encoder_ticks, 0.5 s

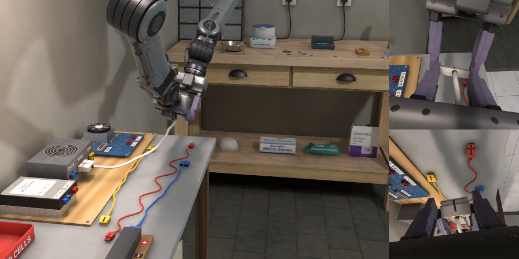R joints 22 48 -88 104 -11 -20 13, 246 -82 104, 16 56 -81, -99 5 -15, 59. L joints 32 31 -103 89 -2 0 -163, 246 -56 113, 5 -82 -57, -99 5 -16, 46. Torso joints 703. Base. Camera -165 1339 562, 24 -92 -33, -97 -25 0
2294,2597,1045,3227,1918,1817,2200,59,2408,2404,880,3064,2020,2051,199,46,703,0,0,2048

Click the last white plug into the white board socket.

2295,2632,1049,3267,1912,1814,2204,59,2408,2409,881,3070,2022,2048,199,36,703,0,0,2048
